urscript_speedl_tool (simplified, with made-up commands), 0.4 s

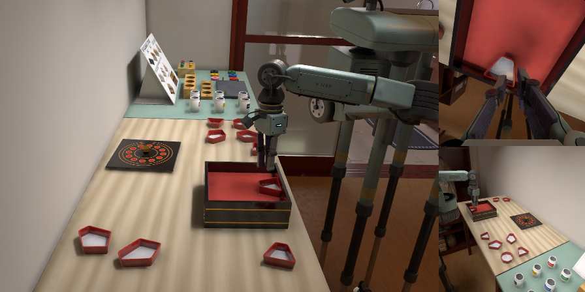R 156 493 949, 4 100 -8, -42 9 90, 18. Base. Camera 621, 2 43 90, 100 -4 0

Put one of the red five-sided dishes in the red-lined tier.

speedl(in_tool([0.000, 0.000, 0.000, 0.00, 0.00, 0.00]), a=5)
rq_move(217)
set_base([0.000, 0.070, -0.006])
